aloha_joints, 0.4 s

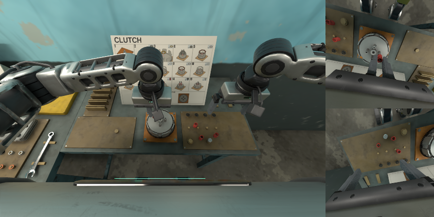R joints 86 64 -96 129 82 -84 66, 333 -230 132, 0 0 -100, 1 100 0, 110. L joints 67 22 -80 115 71 -101 89, 332 31 115, 0 1 -100, 1 100 1, 15. Torso joints 444. Base. Head 0 57. Camera 110 0 494, 54 0 -84, 0 -100 0
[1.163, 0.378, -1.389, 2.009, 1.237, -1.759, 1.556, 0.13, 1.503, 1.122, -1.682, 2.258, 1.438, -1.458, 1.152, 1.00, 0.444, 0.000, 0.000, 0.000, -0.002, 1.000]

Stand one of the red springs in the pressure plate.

[1.152, 0.376, -1.394, 2.001, 1.224, -1.749, 1.548, 0.00, 1.502, 1.123, -1.683, 2.258, 1.437, -1.457, 1.152, 1.00, 0.444, 0.000, 0.000, 0.000, 0.000, 0.998]
